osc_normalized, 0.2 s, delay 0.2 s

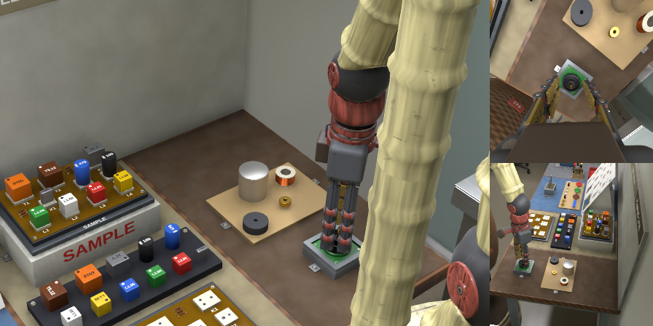R 427 -21 905, 0 0 -100, 83 -55 0, 51. Camera -397 452 1744, 74 -28 -61, -33 -94 3

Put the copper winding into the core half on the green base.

[0.234, 0.008, 0.077, 0.001, -0.009, 0.045, 0.23]
